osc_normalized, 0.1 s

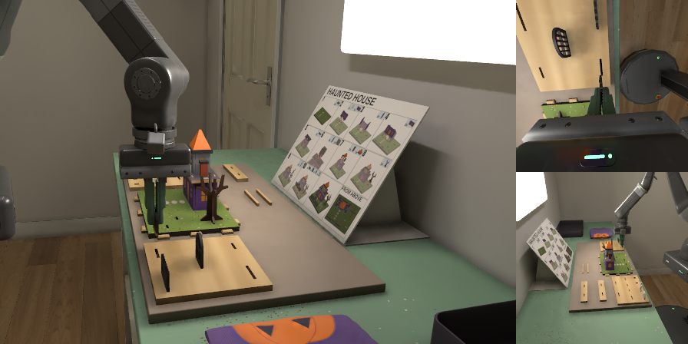R 379 -325 76, -1 0 -100, -99 17 1, 3. Base. Camera 165 -1072 366, 46 85 -26, 88 -47 4

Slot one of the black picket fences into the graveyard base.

[0.029, 0.124, -0.002, 0.000, 0.000, 0.000, 1.00, 0.000, 0.000, 0.000]
